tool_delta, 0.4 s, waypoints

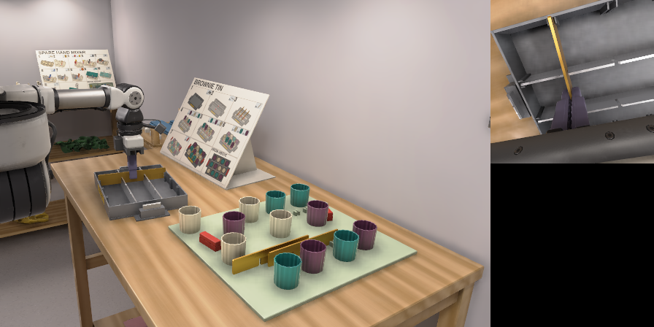R -312 427 1132, -1 100 0, 44 0 -90, 2. Base. Camera 467, 1 32 95, 100 -3 0

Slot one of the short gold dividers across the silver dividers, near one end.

R500500511500500500498
